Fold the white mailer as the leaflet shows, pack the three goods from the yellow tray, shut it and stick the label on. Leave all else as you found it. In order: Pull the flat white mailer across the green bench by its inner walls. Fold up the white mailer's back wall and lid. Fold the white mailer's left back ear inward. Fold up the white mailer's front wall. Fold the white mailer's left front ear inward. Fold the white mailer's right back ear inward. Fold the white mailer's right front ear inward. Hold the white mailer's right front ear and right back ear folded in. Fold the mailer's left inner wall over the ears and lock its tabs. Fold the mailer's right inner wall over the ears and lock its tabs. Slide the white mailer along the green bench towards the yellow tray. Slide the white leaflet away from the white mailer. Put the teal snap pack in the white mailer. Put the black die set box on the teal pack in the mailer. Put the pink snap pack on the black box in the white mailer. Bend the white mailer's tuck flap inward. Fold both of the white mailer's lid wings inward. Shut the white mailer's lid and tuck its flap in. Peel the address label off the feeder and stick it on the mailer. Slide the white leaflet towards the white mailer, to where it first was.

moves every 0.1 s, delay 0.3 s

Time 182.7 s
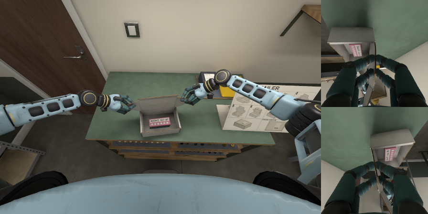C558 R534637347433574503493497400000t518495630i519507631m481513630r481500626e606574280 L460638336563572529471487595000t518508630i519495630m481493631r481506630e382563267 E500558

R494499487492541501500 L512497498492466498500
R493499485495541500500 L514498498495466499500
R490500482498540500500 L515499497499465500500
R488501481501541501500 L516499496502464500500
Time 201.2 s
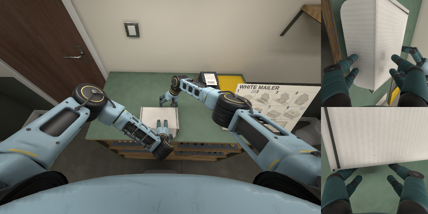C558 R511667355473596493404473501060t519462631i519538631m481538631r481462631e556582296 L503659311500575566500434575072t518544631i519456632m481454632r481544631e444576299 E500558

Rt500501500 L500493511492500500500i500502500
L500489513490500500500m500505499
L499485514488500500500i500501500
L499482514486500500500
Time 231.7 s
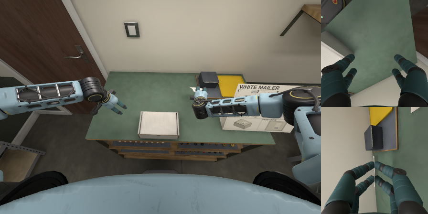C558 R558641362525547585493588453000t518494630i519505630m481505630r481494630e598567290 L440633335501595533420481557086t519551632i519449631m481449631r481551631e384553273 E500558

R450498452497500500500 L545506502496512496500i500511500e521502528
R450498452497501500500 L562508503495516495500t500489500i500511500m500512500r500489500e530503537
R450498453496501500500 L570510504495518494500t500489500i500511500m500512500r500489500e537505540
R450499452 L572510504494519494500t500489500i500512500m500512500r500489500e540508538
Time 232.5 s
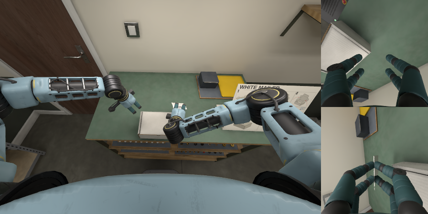C558 R527641333525553581493584447000t518494630i519505630m481505630r481494630e580575296 L463636337512596525432490573051t519532632i519466631m481468631r481534632e395554286 E500558

R453498454497500500500 L570509503495518494500t500493500i500513500m500512500r500487500
R466498467 L551506502496513495500t500494499i500506499m500506499r500493499
R481499481 Li500506499m500504499r500494499
R493499492499500500500 L511500499t500494498i500506498m500506498r500494498
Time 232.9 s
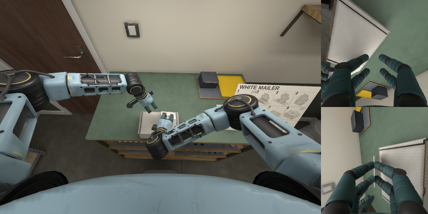C558 R511640318525556579492582444000t518494630i519505630m481505630r481494630e566583295 L486640338523596514449500586021t519517632i519480632m481482631r481520632e411559296 E500558

Lt500499500i500503500m500502500r500497500
Lt500496499i500506498m500506498r500494498
Lt500501501i500500501m500499501r500501501
R501504500 Li500499501
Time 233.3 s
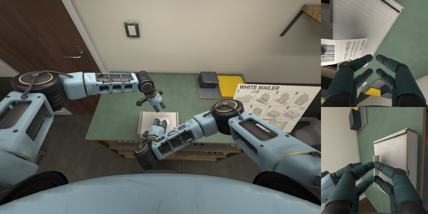C558 R502640310525558578492581442000t518494630i519505630m481505630r481494630e557587293 L499642338528596507459505591004t519510630i519489630m481490630r481511631e420563300 E500558

R501512500500499500500 Lt500502501r500502501
R502519500 L503503497e505500502
R502523499500498500500 L507511494e508503502
R502524499 L511517491
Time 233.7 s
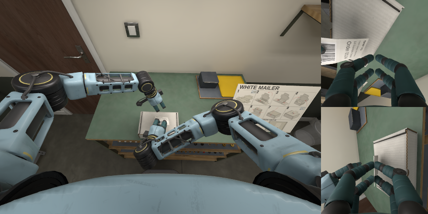C558 R502640310525558577492581442000t518494630i519505630m481505630r481494630e557587293 L499642338528596508459505591003t519510631i519490631m481491631r481510631e420563300 E500558

R502525499500498501500m500481489r500521487 L514521490
R502525500 L514522490
R502525500500498500500 L515523489
R501520499500498500500 L512522490
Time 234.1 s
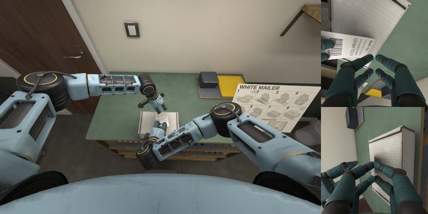C558 R502648310524558578493581442000t518494630i519505630m481505630r481494630e556589292 L501645337528596507459505591004t519510631i519490631m481490631r481510631e422564300 E500558

R501512499 L508519492501501500500
R500505499 L505516494
L502514496
L501513496500500500500
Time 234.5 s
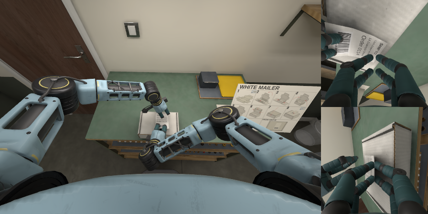C558 R503655310523558579494581442000t518494630i519505630m481505630r481494630e556592290 L506653334528596507459505591004t519510631i519490631m481490631r481510631e427568300 E500558

L500513497
Rt500507497i500490495m500490495r500511494 L500513497
R500499501t500501500i500501500m500499500r500499500 Lt501502501
R501498501t500498500i500502500m500502500r500498500
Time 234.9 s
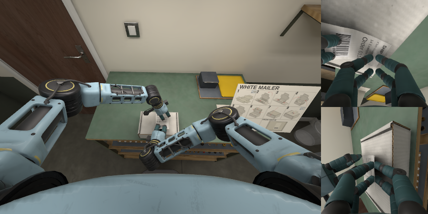C558 R503656311522558579494581442000t518494630i519505630m481505630r481494630e556592289 L507656333528596508460504592004t518510631i519490631m481490631r481510631e429571300 E500558

R501497502t500496500i500504500m500504500r500496500 Lt501503502
R501496503t500489500i500511500m500510499r500489500
R501496503t500484500i500519500m500517499r500484500 L500512497t501503502i500501500m500501500r500499500
R501496503t500487500i500520500m500513500r500487500 Lt501500500i500506498m500506497r500494497
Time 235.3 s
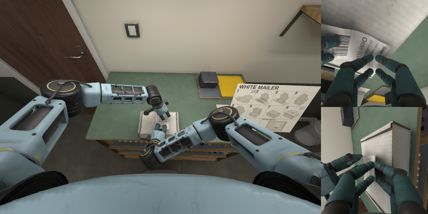C558 R503656311522558579494581442000t518493630i519507630m481508631r481492630e556592290 L507657334527596508460503592003t518509630i519490631m481490631r481510631e429571301 E500558

R501496503i500516500 Lt501497499i500510496m500510496r500490496
Ri500511500r500497501 Lt501496499m500510496r500490496
R501496502t500500501 Lt501494499i500512495m500511495r500489495
R501496501i500503500 Lt500494498i500511494m500513493r500487493
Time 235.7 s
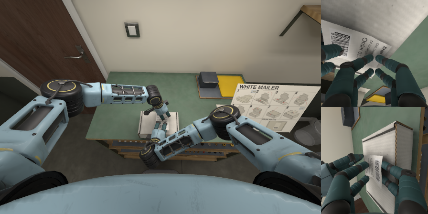C558 R503655312522558579494581442030t519478630i519524630m481522630r481479630e557591291 L507657334527596508460503592003t518510629i519491630m481492630r481508630e429571301 E500558

R501496501i500501500
R501497501i500498501m500499501 Lt501495499i500510495m500512494r500488494
Ri500497501 Lt501494499i500510495m500513493r500487493
Ri500496501 Lt501492498i500513494m500515492r500485492
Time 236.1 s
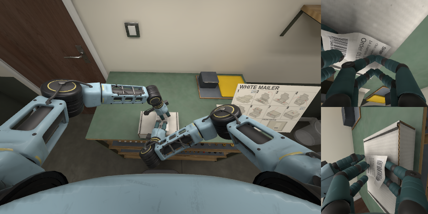C558 R503654313522558579494581442037t519477631i519530630m481524631r481477631e557591291 L507657334527596508460503592000t518507627i519496628m481494629r481506629e430571300 E500558

Ri500496500 Li500513493m500516491r500484491
Ri500496500
Ri500496500 Li500513494m500515492r500485492
Ri500496500 Lt501493498
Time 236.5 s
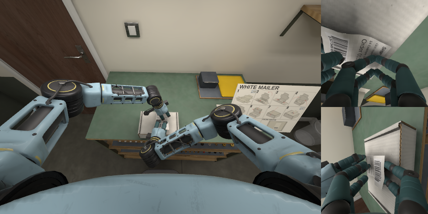C558 R503653313522558579494581442034t519477631i519527631m481523632r481477631e557590291 L507657334527596508460503592000t518507627i519496628m481495629r481505629e429571300 E500558

Li500512494
R501500501i500498500 Lm500514492r500486492
hold
Lm500514493r500486493
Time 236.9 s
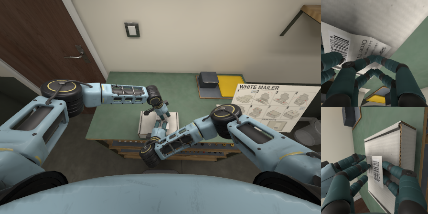C558 R503653313522558579494581442030t519477631i519523631m481523632r481477631e557590291 L507657334527596508460503592000t518507627i519496628m481495629r481505629e429571300 E500558

hold
hold
R501500495i500501500
R500500490
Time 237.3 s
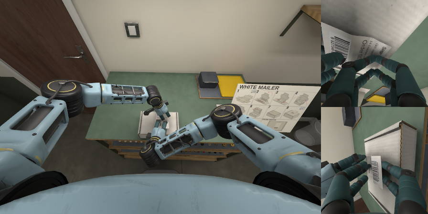C558 R503653313522558579494581442028t519477631i519522631m481523632r481477631e557590291 L507657334527596508460503592000t518507627i519496628m481495629r481505629e429571300 E500558

R500500486 Li500511495
R500500485i500501500 Lt501494499
R500499485
R501499486
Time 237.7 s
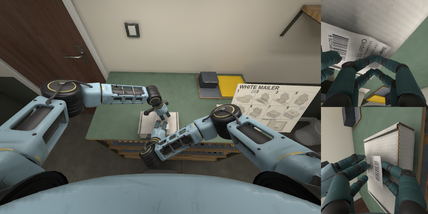C558 R503653312522558579494581442029t519477631i519522631m481523632r481477631e557591291 L507657334527596508460504592000t518507627i519496628m481495629r481506629e429571300 E500558

R505497486 Lm500513493r500487493
R511493487e506497502 L500509496i500510495
R519488489 L500505493m500512494r500488494
R526483492500502500500 L500500490t501495499
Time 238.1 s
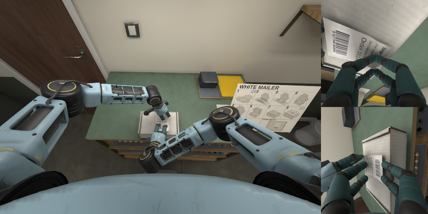C558 R503653307522558579494581442030t519477631i519523631m481523632r481477631e556592290 L507657334527596508460504592000t518507627i519496628m481495629r481506629e429571301 E500558

R533478498501507503500e516475518 L500496484i500509496
R540473503502515506500e509457527 L500493481m500511495r500489495
R547469509503523509500e509446530 L500493477t500496499i500508496m500510495r500490495
R551467514503529511500e519447524 L499496476t500503503i500494503m500495502r500505502e493495500
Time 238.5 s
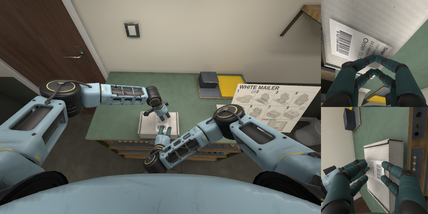C558 R509649303522558578493581442030t519477631i519523631m481523632r481477631e560591291 L506657332527596508460504592000t518507628i519496628m481494629r481506629e429571300 E500558

R552468517503532512500e530456515 L499502480
R550469519503533513500e539464507 L500507486t500503502
R545472521503534513500e538467503 L500510492i500497501
R540475523503534513500e533466501 L500510494
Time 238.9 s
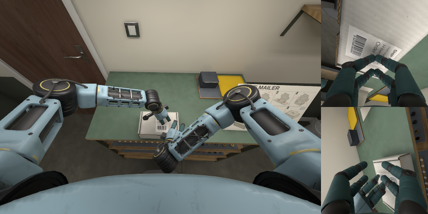C558 R524639306534559573472581448030t519477631i519523631m481523632r481477631e565576299 L507655325528596508460504592000t519509630i519493630m481493630r481507630e426570299 E500558

R494503496500496498500e495504500 L500499499500500500500
R482511489499485494500
hold
hold
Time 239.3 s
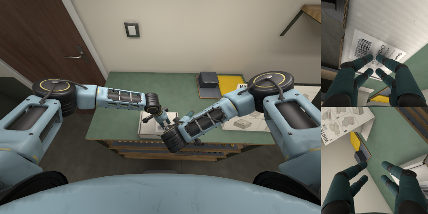C558 R537632312548563561447576463030t519477631i519523631m481523632r481477631e576565301 L506657323528596508460504592005t518510631i519490631m481490631r481510631e425570300 E500558

hold
R504497498500502501500 L501504499503500500500
R510493500501507503500e507492501 L502507498505500500500
R518488507502516506500e513483502
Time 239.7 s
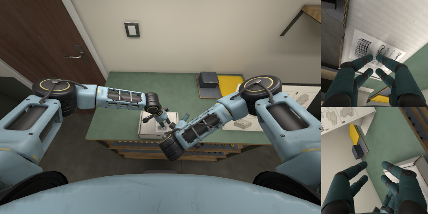C558 R533634309543561567456578456030t519477631i519523631m481523632r481477631e573568300 L506656323528596508460504592005t519511631i519489631m481490631r481510631e426569299 E500558

R525484516502524510500e519472502 L502505497
R530481522502530512500e525467500 L501501496501500499500
R533480525503532514500e525462498 L501496493
R533479525503533514500e528467494 L501493487
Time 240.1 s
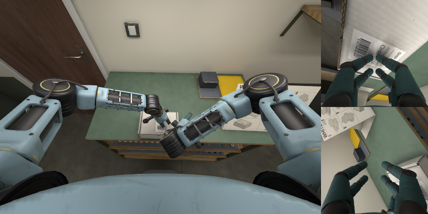C558 R536632310545562564451577460030t519477631i519523631m481523632r481477631e575567301 L507657324528595512460500592004t519510631i519490631m481490631r481510631e425570300 E500558

R532478525503533514500e528467492 L500491482
R531478524503534514500e531475489 L500493478
R531478524503534514500e529480486 L499498477
R532478524503533514500e529489484 L499503482
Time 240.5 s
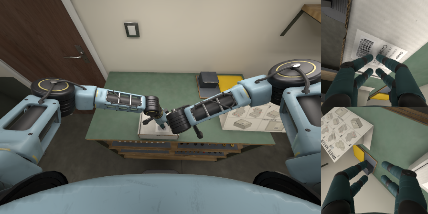C558 R547626318556569546428568486030t519477631i519523631m481523632r481477631e583555300 L506656321528595513460500592005t519511631i519490631m481490631r481510631e424569299 E500558

R532479525503533514500e527492484 L500508488
R533479525503533514500 L500510493
R533479525503533514500 L500510495
R533479525504533513500 L499507497
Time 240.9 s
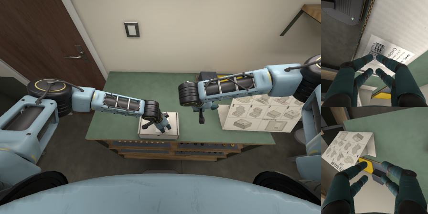C558 R557619326558577526419555518030t519477631i519523631m481523632r481477631e593548296 L506655315529595513460500592005t519511631i519490631m481490631r481510631e422569299 E500558

R533479525504533513500 L499504497
R533479525503533513500 L499496498
R534480525503533514500t500495500i500505500m500505500r500495500 L498487498t501506500i500493500m500494500r500506500
R535482524503533514500 L489480501500497499500t501514500i500487500m500487500r500513500
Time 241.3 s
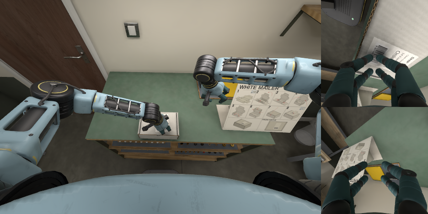C558 R568613334552585508424542549030t519477631i519523631m481523632r481477631e601546291 L506657314528595513460499592005t518511631i519490631m481490631r481510631e423571298 E500558

R538485524504533514500 L477477503501494498500t500512500
R542491523504533513500 L463479505502491497500t500507500
R546496523504533513500e504502496 L452481507503489496500
R550501523504533513500e501502499 L445483508503487496500
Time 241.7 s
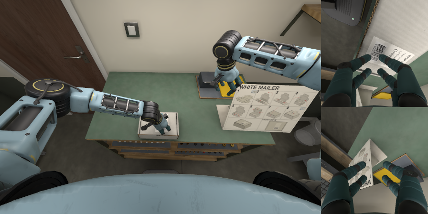C558 R578607342538592493442529576037t519473632i519527631m481526632r481473632e605546287 L505653314528595513459500591021t519520631i519482631m481483631r481517631e421569298 E500558

R552503523504533514500 L442484509503486495500
R554505523504532514500 L442485509503486496500
R552505522504531513500 L442485509503486496500
R538504515503522508500 L443484509503486496500
